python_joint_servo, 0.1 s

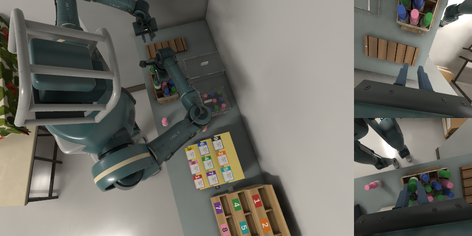R joints 72 -9 -94 80 87 -84 100, 304 151 956, -25 5 -97, 20 98 0, 20. L joints 81 80 -103 113 -101 70 -67, 364 388 951, 0 0 -100, -98 20 0, 25. Torso joints 502. Base. Camera 171 -325 1973, 12 25 -96, 89 -46 0
right.servo_j([1.262, -0.166, -1.638, 1.389, 1.523, -1.457, 1.752])
right.gripper.move(0.020)
left.servo_j([1.418, 1.404, -1.799, 1.973, -1.754, 1.230, -1.165])
left.gripper.move(0.025)
torso.move(0.502)
base.move(0.000, 0.000, 0.000)

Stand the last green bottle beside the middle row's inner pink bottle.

right.servo_j([1.222, -0.185, -1.667, 1.330, 1.490, -1.420, 1.716])
right.gripper.move(0.000)
left.servo_j([1.417, 1.404, -1.799, 1.973, -1.754, 1.229, -1.165])
